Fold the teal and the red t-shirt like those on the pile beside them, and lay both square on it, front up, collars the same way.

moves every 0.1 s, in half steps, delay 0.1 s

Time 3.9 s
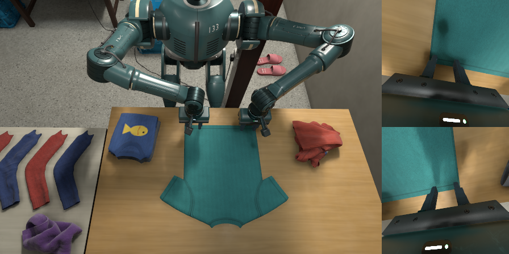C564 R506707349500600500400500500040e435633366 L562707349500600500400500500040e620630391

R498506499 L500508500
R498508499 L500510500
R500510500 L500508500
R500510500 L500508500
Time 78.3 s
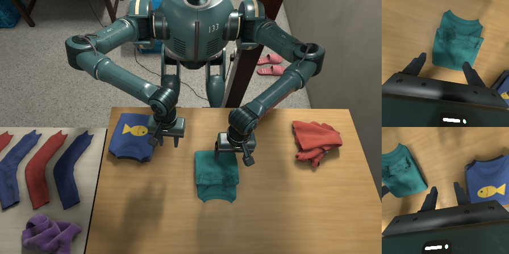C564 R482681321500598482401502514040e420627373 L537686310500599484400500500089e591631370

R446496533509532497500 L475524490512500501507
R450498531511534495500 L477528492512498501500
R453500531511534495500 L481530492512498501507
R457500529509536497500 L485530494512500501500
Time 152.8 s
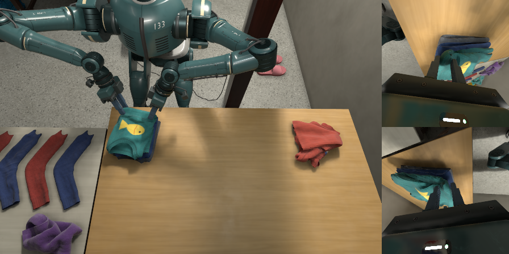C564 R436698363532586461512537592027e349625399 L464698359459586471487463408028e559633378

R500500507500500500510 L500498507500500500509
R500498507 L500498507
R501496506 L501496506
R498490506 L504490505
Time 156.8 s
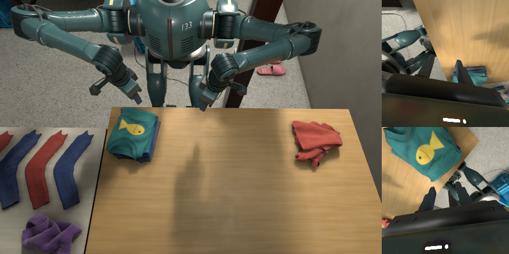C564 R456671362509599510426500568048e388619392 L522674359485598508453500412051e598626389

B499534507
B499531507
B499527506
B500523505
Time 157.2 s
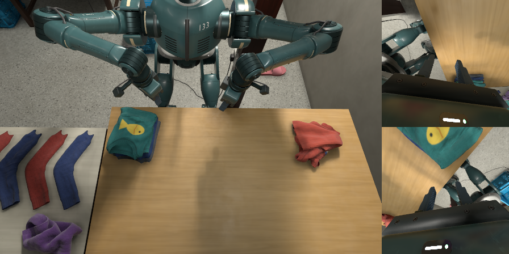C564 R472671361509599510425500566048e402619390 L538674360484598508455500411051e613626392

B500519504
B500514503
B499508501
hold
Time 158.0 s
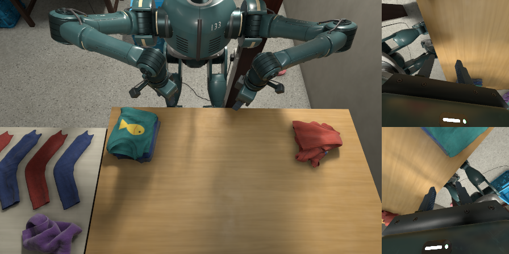C564 R481671361509599510424500565048e409619389 L546674360484598508456500410051e620626393

L521500497499492497500
L544502491499486494500
L558504489497482493500
L564504488498478492500
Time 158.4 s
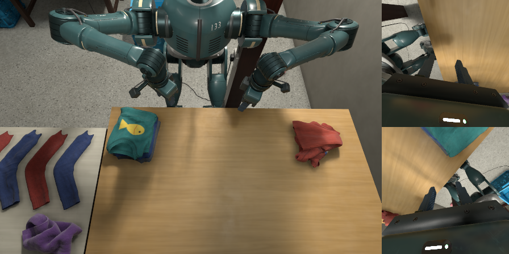C564 R481671361509599510424500565048e409619389 L554674359487599505464500407051e624628396

L569506491500476490500
L574510490498474489500
L577512489498472489500e529510536
L578514492498472489500e526510537
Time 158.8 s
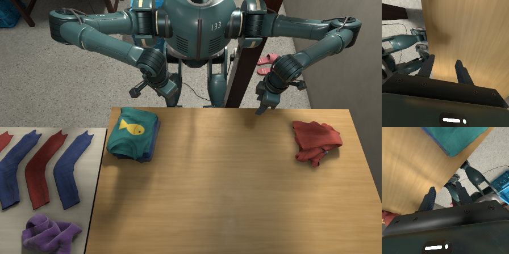C564 R481671361509599510424500565048e409619389 L568676357492600503480501402051e629630401

L578514495498472489500
L577516497498474489500
L573522499498484492500
L568526500
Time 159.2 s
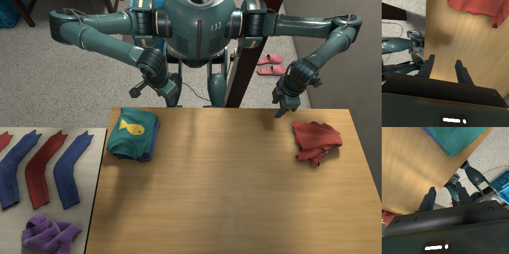C564 R481671361509599510424500565048e409619389 L584679355499600500500500400051e634634409

L560532500
L555534501
L548532501
L540528501
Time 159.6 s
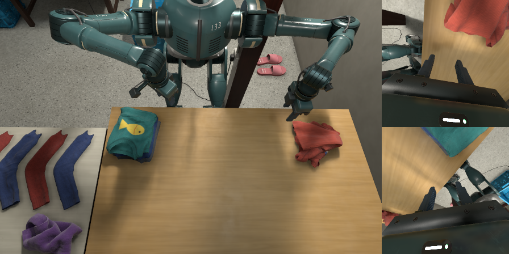C564 R481671361509599510424500565048e409619390 L597686355500600500500500400051e639641416

L522516500
L507506500
hold
hold
L501500498500508500500
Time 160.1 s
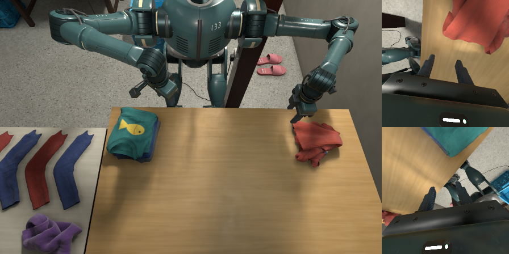C564 R481671361509599510424500566048e409619389 L601689355500600500500500400051e641643418

L503500495500516500497
L506500494500520500500
L506500494500520500500e501494503
L506502494500522500500
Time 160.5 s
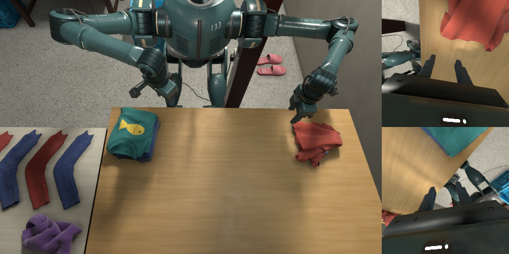C564 R481671361509599510424500565048e409619389 L602689354500600500489500401048e641643418

L506502494500524500500
L507504493500526500500
L509504494500528500496
L509504494500528500500
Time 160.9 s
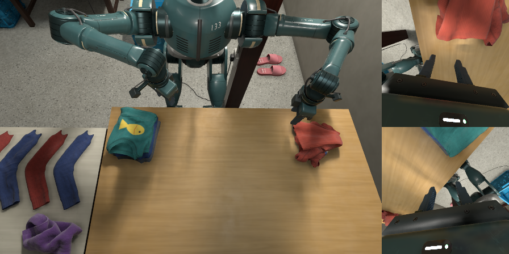C564 R481671361509599510424500565048e409619389 L603690353500600500471500404048e641643418

L509504494500528500495
L507506493500530500500
L509508494500532500500
L509508494500532500500
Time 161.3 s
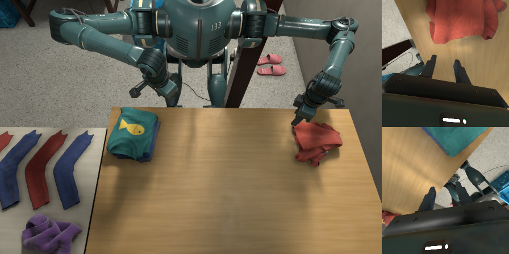C564 R481671361509599510424500565048e409619389 L605691352500600500453500412043e641644418

L509508494502532501496
L509508494502532501500
L509510494500532500500
L511510495500532500500
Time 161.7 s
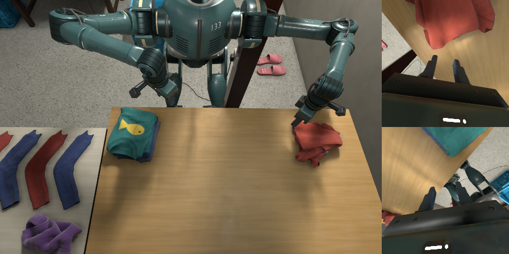C564 R481671361509599510424500565048e409619389 L607692351500600500433500426039e641644417

L511510495500532500497
L509510494500532500500e501496503
L509510494500532500500
L508510496500532500500
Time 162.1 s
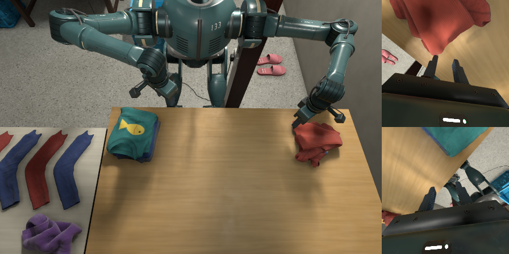C564 R481671361509599510424500565048e409619389 L609695349500600500417500444036e641645417

L508514496500530500500
L508514496500528500500
L508516496500528500500
L507516497500526500500
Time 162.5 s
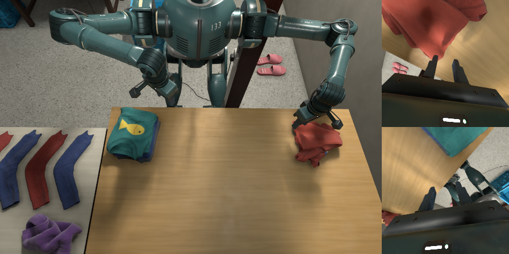C564 R481671361509599510424500565048e409619389 L611697348500600500407500464036e641645417

L508516498500524500500
L507516497500522500500
L507516497500522500497
L506514499500520500497
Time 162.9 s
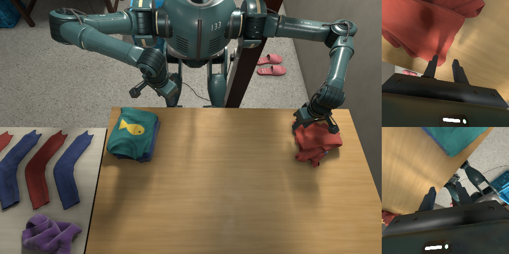C564 R481671361509599510424500565048e409619389 L612701348500600500402500482036e641647417

L506512499500518500500
L503508499
hold
hold
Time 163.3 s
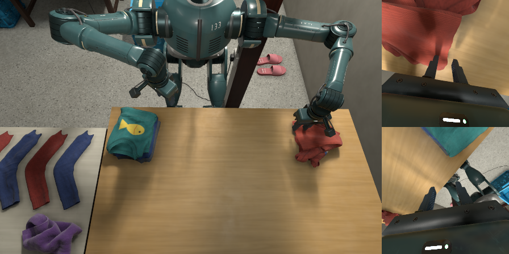C564 R481671361509599510424500565048e409619389 L613703347500600500400500495033e641647417

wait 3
L500502500
L500506500
L500510500
L502512501
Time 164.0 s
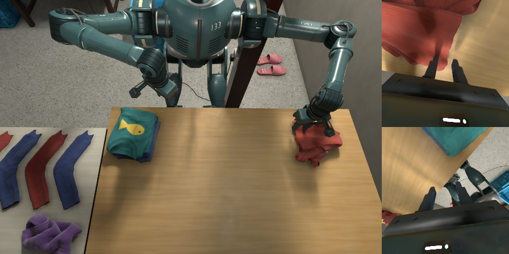C564 R481671361509599510424500565048e409619389 L613704347500600500400500494033e641648417

L501512503
L501512503
L499512502500502500500
L500512500
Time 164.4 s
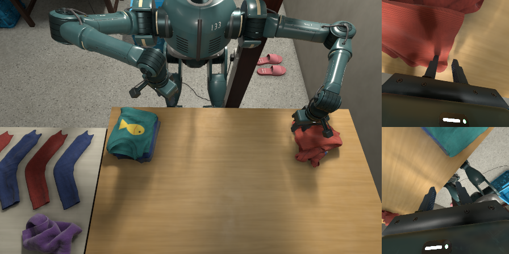C564 R481671361509599510424500565048e409619389 L613707348500600500400500495033e641648417

L500510500
L501510503
L501512503
L502512501
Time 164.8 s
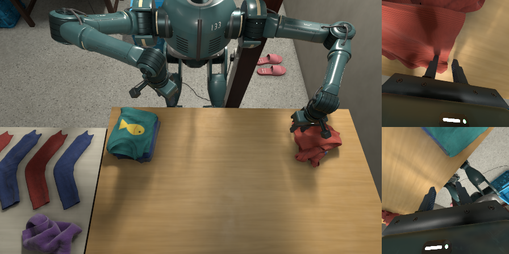C564 R481671361509599510424500565048e409619389 L613709348500600500400500495033e641649418

L500512500
L500512500
L499508502
hold
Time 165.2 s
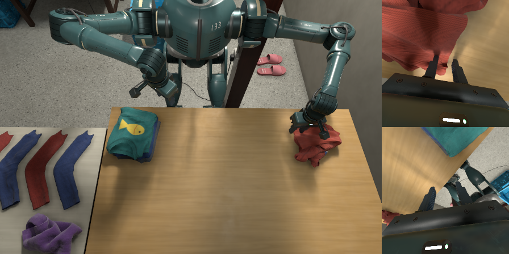C564 R481671361509599510424500565048e409619389 L614711348500600500400500495033e641649418

hold
hold
L502504501500500500500
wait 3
L500504500500500500496
L502504501
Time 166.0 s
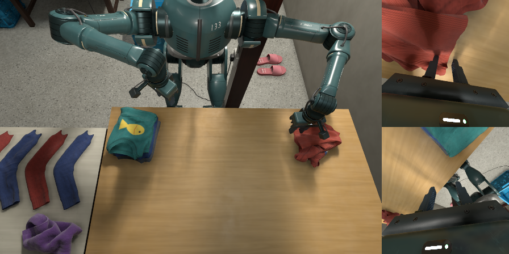C564 R481671361509599510424500565048e409619389 L614711348500600500400500495032e641650418

L502504501502500501495
L502504501
hold
L500504500500500500497
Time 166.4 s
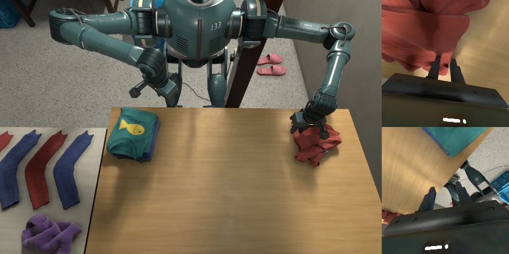C564 R481671361509599510424500565048e409619389 L614712348501600500400500495024e641650418

hold
L499506502
L500504500502500501496
L502504501
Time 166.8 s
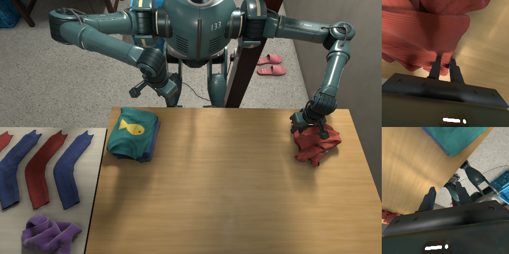C564 R481671361509599510424500565048e409619389 L614712348501600500400501495018e641650418

L502506501501500503495
L502504501
L502504501500500500496
hold
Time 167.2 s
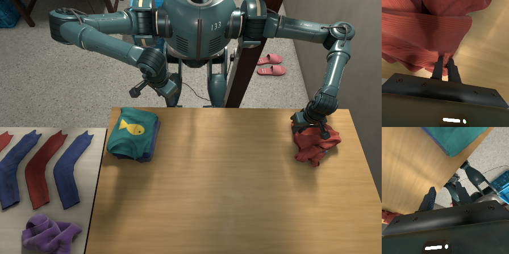C564 R481671361509599510424500565048e409619389 L615712348500600500400500495009e641650418

hold
L502506501
L502504501502500501497
L502504501
hold
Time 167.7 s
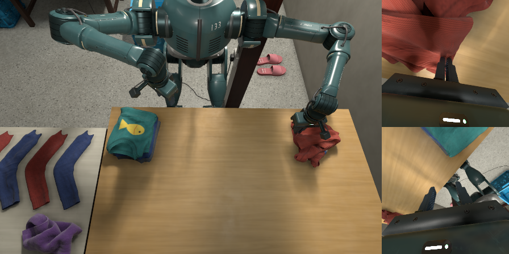C564 R481671361509599510424500565048e409619389 L615712348501600500400501495003e641650418

L502506501
hold
L502504501
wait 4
L502490501
L500472500499500502500
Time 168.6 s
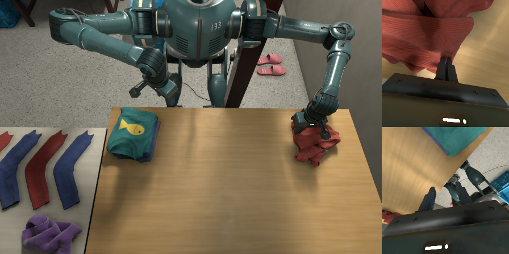C564 R481671361509599510424500565048e409619389 L615712348501600500400501495003e641650418

L498460499
L498452499
L498448499
L497446498500498500500
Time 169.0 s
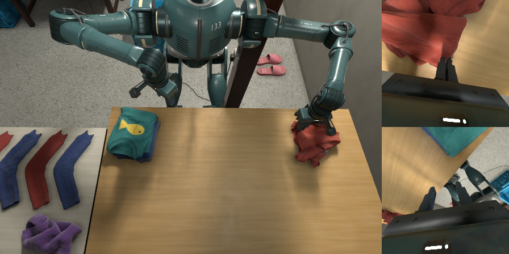C564 R481671361509599510424500565048e409619389 L615701348500600500400500495003e642648419

L493444496502494501500
L490442493500490500500
L486442493500488500500
L482444490500486500500
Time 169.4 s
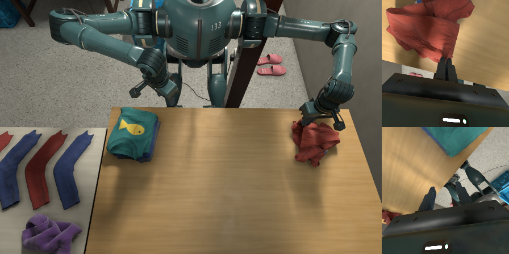C564 R481671361509599510424500565048e409619389 L613690347500600500400500490003e641646417

L478448490500486500500e488470482
L473450489500488500500
L475454488500490500500
L475458488500490500500
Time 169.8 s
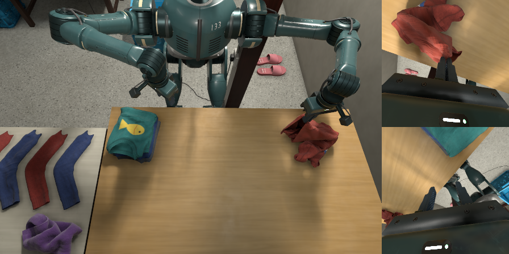C564 R481671361509599510424500565048e409619389 L609679345500600499402500481003e638640413

L475464488500490500500
L478470490500492500500
L486482495
hold
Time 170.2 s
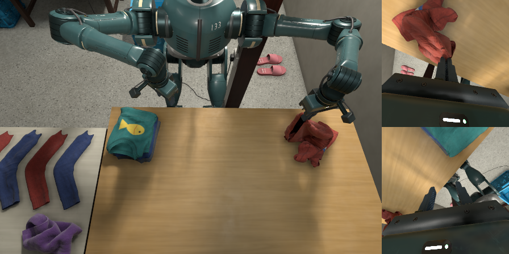C564 R481671361509599510424500565048e409619389 L604672343500600500403500475003e635636409

hold
hold
hold
R500494500e500494500 L500494500e500494500
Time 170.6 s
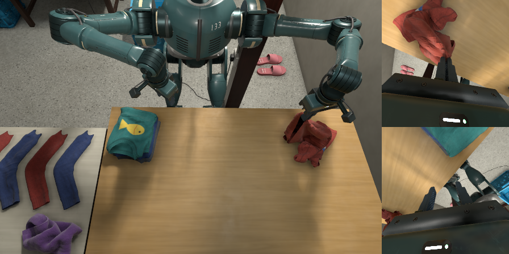C564 R481671361509599510424500565048e409619389 L603671343500600500403500475003e635636409

R500484500e500484500 L500484500e500482500
R500472500e500470500 L500472500e500470500
R500462500e500462500 L500462500e500462500
R500454500e500458500 L500454500e500458500
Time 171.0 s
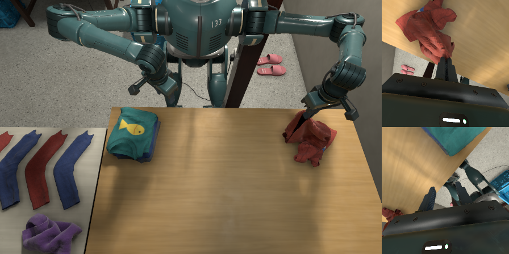C564 R481665361509599510424500565048e409613390 L603666343500600500403500475003e635630409

R500446500e502454501 L500446500e498454499
R500450500e502454501 L500450500e498456499
R500456500e500458500 L500456500e500458500
R500460500e500460500 L500460500e500458500
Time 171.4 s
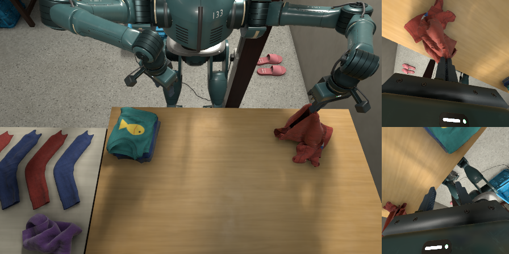C564 R481656361509599510424500565048e409606390 L603656343500600500403500475003e635623408

R500462500e500460500 L500462500e502460501
R500462500e500460500 L500460500e500460500
R500460500e500460500 L500458500e500460500
R500460500e500460500 L500460500e500460500
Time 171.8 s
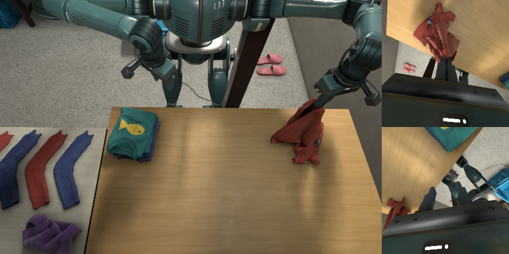C564 R481646361509599510424500565048e409595390 L603646343500600500403500475003e635612408

R500458500e500460500 L500460500e500460500
R500462500e500460500 L500462500e502460501
R500462500e500460500 L500460500e500460500
R500460500e500460500 L500460500e500460500
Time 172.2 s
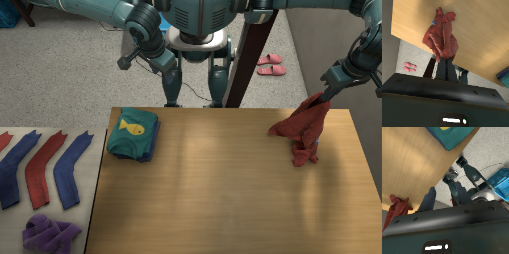C564 R481637361509599510424500565048e409586390 L603638343500600500403500475003e635603408

R500460500e500460500 L500462500e500460500
R500460500e500460500 L500460500e500460500
R500462500e500460500 L500460500e500460500
R500460500e500460500 L500460500e500460500
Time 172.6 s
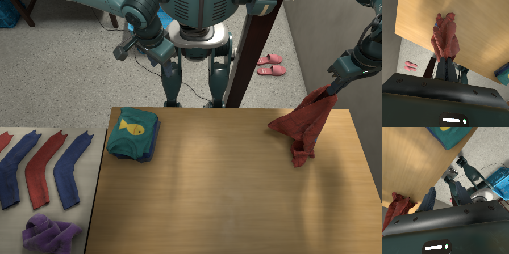C564 R481629361509599510424500565048e410578390 L603629343500600500403500475003e635594408

R500460500e500460500 L500462500e500460500
R500466500e498462499 L500466500e502462501
R500478500e498468499 L500476500e503468502
R500490500e498482499 L500488500e502482501
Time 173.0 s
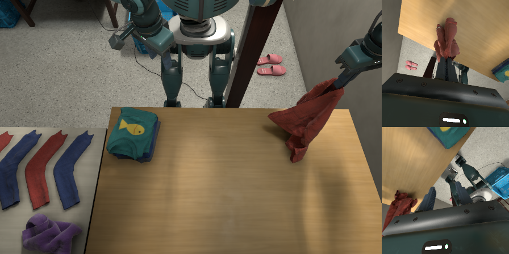C564 R481621361509599510424500565048e409570389 L603622343500600500403500475003e635586409

R500496500
hold
hold
hold
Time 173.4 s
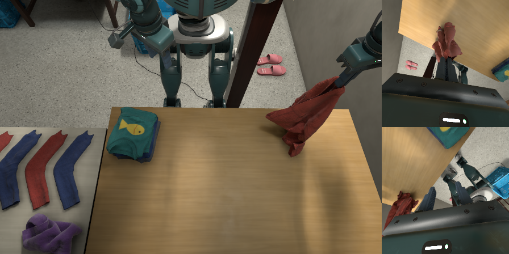C564 R481621361509599510424500566048e409569389 L604622343500600500403500475003e635586409

hold
R501502498502506497500 L491492496497500501500
R502504497506512492500 L480486494496502499500
R503506495507516490500 L474482492496504499500
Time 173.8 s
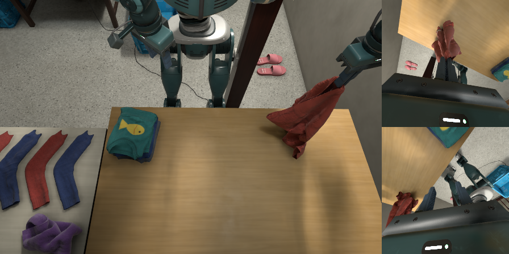C564 R481621360511599511426501568048e409569389 L602621342500600499403499475003e635586408

R503508495508518488497 L470482491494504501500
R506510494508518488500 L468480490493504500500
R507512493509520487500 L468480490493504500500
R508512491509522487500 L465478491493504500500
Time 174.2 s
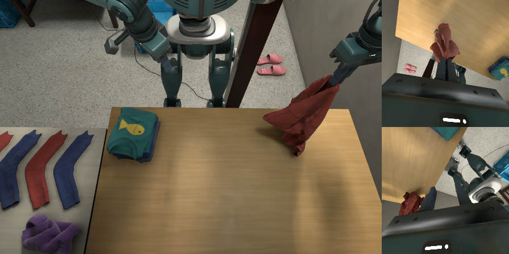C564 R482624359523596515438503578045e406573390 L595616340500600493402498478003e632583406

R510514490510522485497 L461480490493506500500
R511514488510524485500 L459480489493506500500
R512518486512526486500 L459480489493506500500
R513518487511524483500 L456478490491506499500
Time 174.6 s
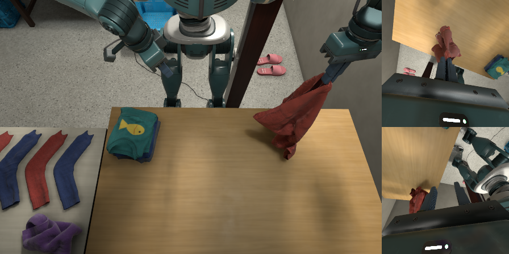C564 R484626357534592517451502587042e404577390 L587613338500599489402498482003e630581403

R515518486511524483500 L456480490491506499500e482478488
R515518486508524481500 L455482491493506500500
R516520484507524478497e484522506 L455482491493506500500
R517520482506520477500e484524506 L455484491493508500500
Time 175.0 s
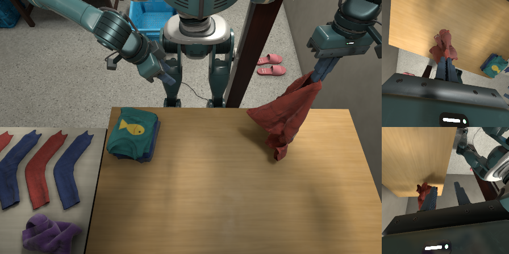C564 R487631354549585516467501595042e401582390 L578608337500599483401497487003e626577400

R521520480504518476500e486528503 L455484491494508498500
R522522481504518476500 L457486492494508498500
R523522480504518476500 L458486494496508499500
R523522480505518479500 L460488495496506499500
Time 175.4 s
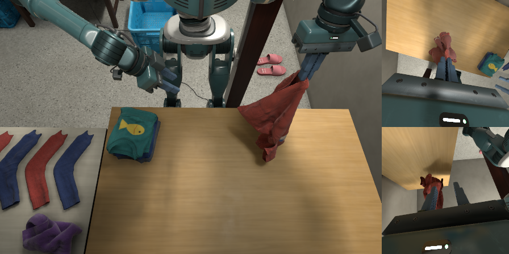C564 R492635350565575511481502598039e398588390 L568605335500598478400498492003e622574396

R522522481503518481500 L460490495496506499500
R520522482503516481500 L465490495496506499500
R520520482502514482500 L467490495497506498500
R520518482501512484500 L469492496497506498500
